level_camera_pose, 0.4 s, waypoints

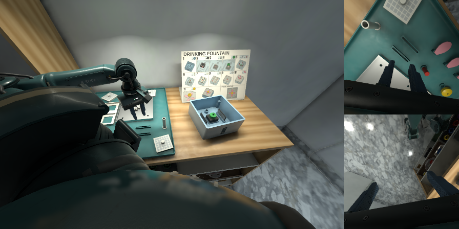R 396 163 -90, 0 100 0, -73 0 69, 110. L -150 375 366, 0 100 0, -79 0 -62, 32. Base. Head 43 46. Camera 483, 0 71 70, 100 0 0
R599541228500600500427500569110 L463594342500600500421500438032 B500500500 E500500

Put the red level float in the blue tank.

L441598336499600500428499430032
